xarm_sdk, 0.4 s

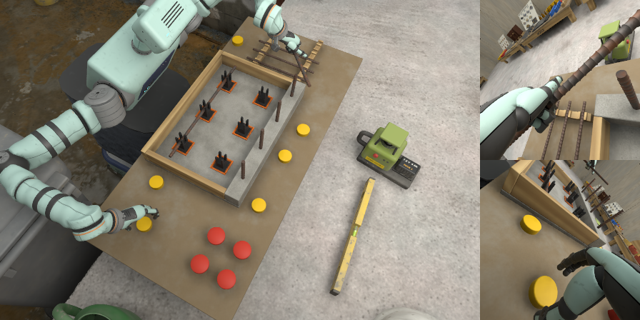R 437 -452 240, 1 0 -100, 50 87 0, 66, tips 12 0 105, 18 78 106, 3 78 106. L 577 241 350, -5 -6 -100, -64 -76 7, 0, tips 53 -81 67, 19 -39 50, 4 -40 50. Base. Camera 844 -593 1217, -22 41 -88, 88 48 0
right.set_servo_cartesian([437.2, -452.0, 239.8, 179.8, 0.2, 150.3])
right.set_gripper_position(695)
right.move_thumb(12.1, -0.4, 104.5)
right.move_index(17.8, 78.1, 105.9)
right.move_middle(3.0, 78.2, 105.5)
left.set_servo_cartesian([576.7, 240.5, 349.6, 175.8, -0.1, -40.1])
left.set_gripper_position(0)
left.move_thumb(53.5, -81.3, 66.7)
left.move_index(18.9, -38.5, 50.1)
left.move_middle(4.3, -40.1, 50.4)
base.move(0.0, 0.0, 0.0)

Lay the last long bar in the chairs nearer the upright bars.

right.set_servo_cartesian([437.0, -452.0, 239.9, 179.8, 0.3, 150.3])
right.set_gripper_position(693)
right.move_thumb(12.2, -0.3, 104.5)
right.move_index(17.7, 77.7, 105.8)
right.move_middle(3.0, 77.6, 105.5)
left.set_servo_cartesian([561.9, 160.1, 355.4, 175.9, 0.1, -57.5])
left.move_thumb(53.3, -80.9, 67.0)
left.move_index(18.9, -39.5, 46.9)
left.move_middle(4.3, -40.7, 46.7)
